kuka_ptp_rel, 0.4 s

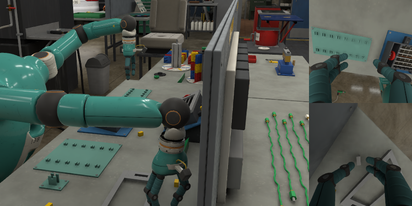R joints 115 63 -87 33 -79 95 -37, 642 -465 39, -6 -4 -100, -84 -53 7, 26, tips 0 -22 145, 12 21 147, -12 20 147. L joints 118 105 -71 107 -70 102 -59, 435 400 143, 0 0 -100, -3 -100 0, 60, tips 0 39 145, 12 -38 147, -12 -38 147. Torso joints 373. Base. Camera 663 -1210 554, -6 94 -32, 100 7 0

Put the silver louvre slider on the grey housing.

R: PTP_REL {A1 -0.74, A2 -1.88, A3 0.22, A4 -3.72, A5 0.28, A6 -0.24, A7 -1.97}
R: GRIP(26.0)
L: GRIP(60.1)
